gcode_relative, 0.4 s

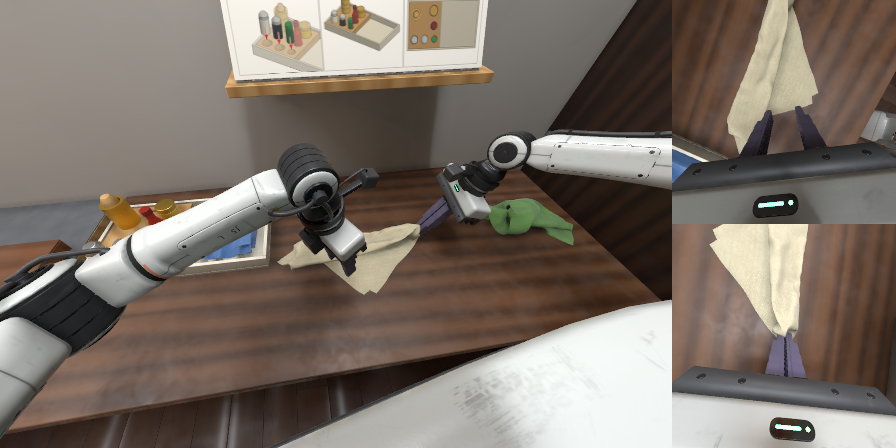R 454 -359 827, 20 31 -93, 97 -20 14, 2. L 403 -125 869, 9 -22 -97, -93 -36 -1, 42. Base. Head -19 49. Camera 144 -25 1302, 62 -21 -75, -32 -95 0

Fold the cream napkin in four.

T1 G91 G1 X0.0 Y0.0 Z0.0 A0.0 B0.0 C0.0 S0.3
T2 G91 G1 X-28.4 Y-41.7 Z-18.3 A1.1 B0.2 C9.4 S42.2
